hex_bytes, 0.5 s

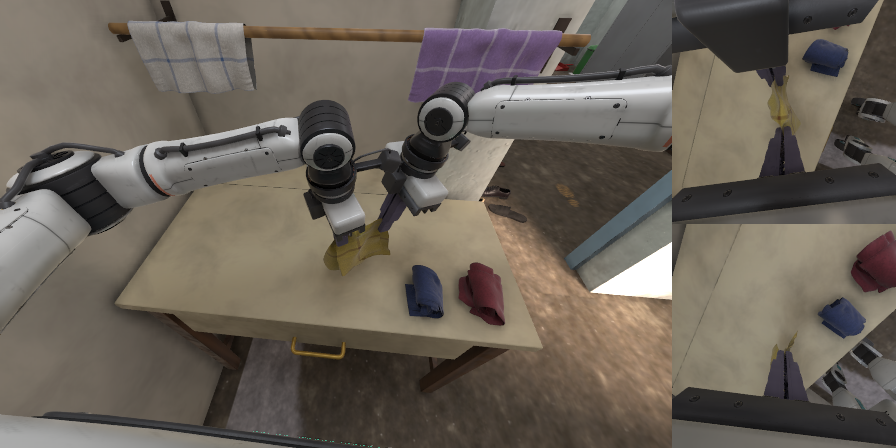R 102 407 357, -18 98 10, 37 16 -92, 2. L 10 406 319, 8 98 19, 37 15 -92, 3. Base. Head 6 49. Camera 1358, 0 75 66, 100 0 0

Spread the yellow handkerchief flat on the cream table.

8A58DD7F59658A5B77FA48CC77286786D8A5BA6F6F800800800800800
